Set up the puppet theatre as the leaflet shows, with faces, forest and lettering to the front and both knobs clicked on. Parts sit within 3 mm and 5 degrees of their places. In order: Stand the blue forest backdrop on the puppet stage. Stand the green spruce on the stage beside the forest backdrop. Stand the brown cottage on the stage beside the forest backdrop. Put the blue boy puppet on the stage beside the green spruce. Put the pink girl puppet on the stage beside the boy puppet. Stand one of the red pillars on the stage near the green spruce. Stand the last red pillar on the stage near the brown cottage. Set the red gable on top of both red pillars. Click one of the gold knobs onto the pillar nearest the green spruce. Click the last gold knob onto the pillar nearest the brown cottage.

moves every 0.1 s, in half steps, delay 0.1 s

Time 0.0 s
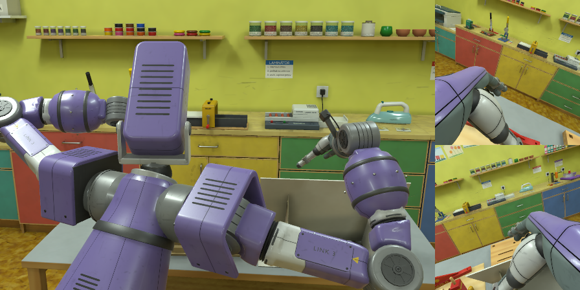C515 R561584531443563552558487580096t515488623i521606624m504606625r487607622e580612434 L454587590566565538550500414096t515512623i521394624m504394625r487393622e362561537

hold
R500496500 L500496500
R498486499e499480492 L500486500e499484494
R498472499e498462486 L498472499e499466492
R498462499e497452488 L500462497e499454492
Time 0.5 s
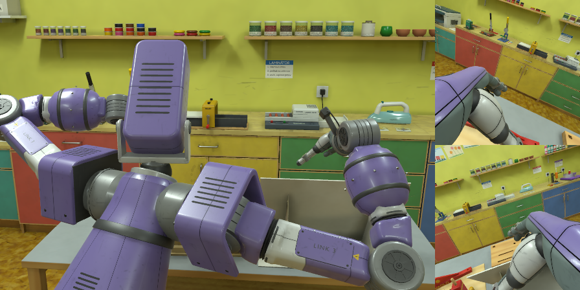C515 R561581531443563552558487580096t515488623i521606624m504606625r487607622e580610433 L454584590566565538550500413096t515512623i521394624m504394625r487393622e362560536

R501452498501500498500e498444489 L500454500500500500500e500448490
R502442501e500434490 L500444500e502444487
R500450500e500442493 L498448499e501450488
R498458499e499454494 L498456499e500454493
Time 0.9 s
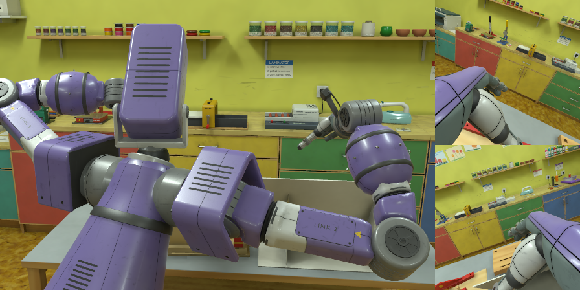C515 R561570531443563552558486580096t515488623i521606624m504606625r487607622e580597431 L454573589566565538550500414096t515512623i521394624m504394625r487393622e362548534

R500460500e498458496 L500460500501500498500e500454493
R502456501e498456496 L500458500e500450493
R500454500e497454498 L500456500e501448491
R500454500e497454498 L500454500e503446492
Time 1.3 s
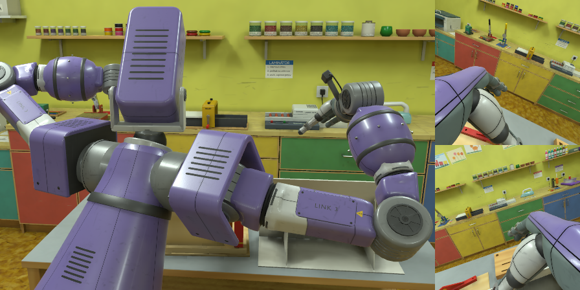C515 R561560530443563552558486580096t515488623i521606624m504606625r487607622e579587430 L454564589566564539550500413096t515512623i521394624m504394625r487393622e362538532

R500454500e497456498 L500454500e503446492
R500456500e497458498 L500456500e501446491
R498458499e495458497 L500458500e501446491
R500462500e495460497 L500460500e503448492
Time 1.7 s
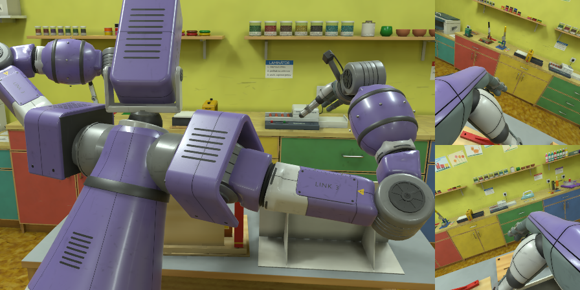C515 R561551530443563553558486580096t515488623i521606624m504606625r487607622e579576430 L454554589566564539550500413096t515512623i521394624m504394625r487393622e362526530

R502460501e496460499 L500460500e503446492
R500468503e493460493 L502470501e503446495
R500486503e491468489 L500486503499500502500e506454499
R502500504499500502500e496486492 L500500503
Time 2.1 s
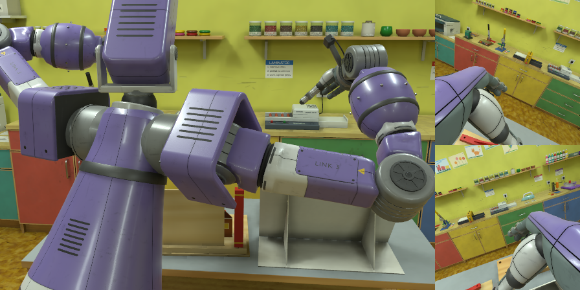C515 R561543530443563553558486580096t515488623i521606624m504606625r487607622e578567429 L454546589566564539550500413096t515512623i521394624m504394625r487393622e363514529

R502504504 L502504501499500502500
hold
R500494497
hold
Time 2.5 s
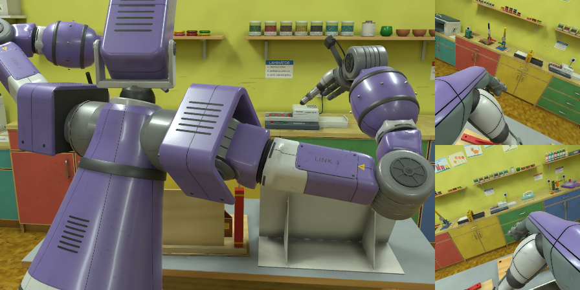C515 R561544531443563552558487580096t515488623i521606624m504606625r487607622e577566428 L454547590565565538550500413096t515512623i521394624m504394625r487393622e364511529

hold
B499501499
B497503496
B495505493
B493506490
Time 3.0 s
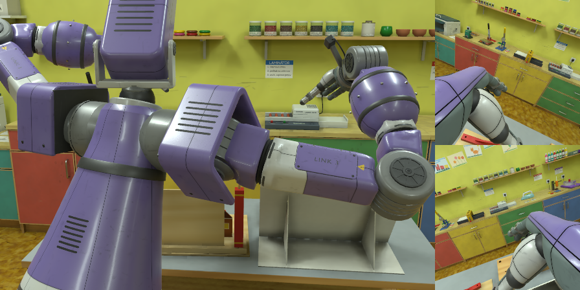C515 R561544530443563552559487580096t515488623i521606624m504606625r487607622e576565427 L454547590566565538550500413096t515512623i521394624m504394625r487393622e363511529

B491508487
B489511484
B487513482
B485515479
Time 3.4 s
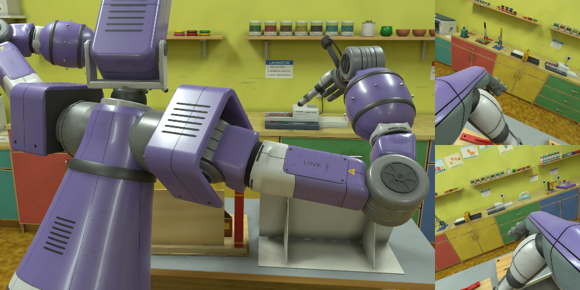C515 R559543525445563554561487578096t515488623i521606624m504606625r487607622e570565421 L455546588567565536547500412096t515512623i521394624m504394625r487393622e361511531

B483516476
B480518473
B479520471
B478522468
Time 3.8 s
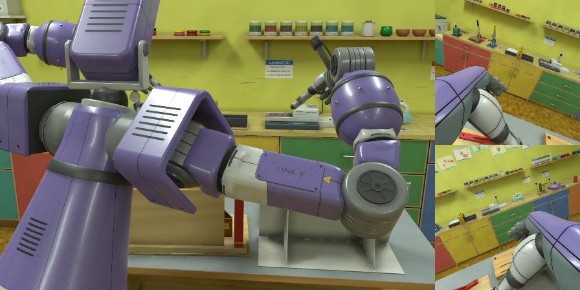C515 R554543515448563558566487574096t515488623i521606624m504606625r487607622e557565409 L454547585569565531541500409096t515512623i521394624m504394625r487393622e357511534

B476524466
B474526464
B472528461
B471528459
